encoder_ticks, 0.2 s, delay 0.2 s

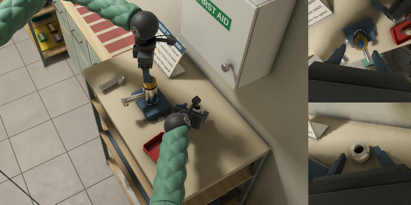R joints 92 22 -106 92 -129 26 48, 911 158 32, 53 63 -57, 76 -65 0, 79. L joints 100 52 -89 108 97 -95 -141, 750 252 193, 2 0 -100, -30 -95 -1, 72. Torso joints 600. Base. Camera 605 -571 1090, 12 60 -79, 98 -21 -1
3091,2297,840,3092,578,2343,2597,79,3184,2638,1031,3278,3150,967,444,72,600,0,0,2048

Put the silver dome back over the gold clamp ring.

3081,2268,833,3049,581,2328,2594,79,3196,2727,1018,3409,3027,1030,595,72,599,0,0,2048
